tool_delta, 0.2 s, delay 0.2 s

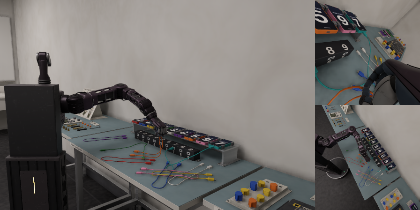R 21 433 1451, 0 100 0, 84 0 -54, 0, tips 15 32 90, 16 43 92, 6 38 53, -9 36 47, -18 36 43. Base. Camera 569, 0 17 99, 100 -1 0

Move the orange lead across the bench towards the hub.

R500533553500500500500t502515491i503486489m500500500r500500500l500500500 B500500500
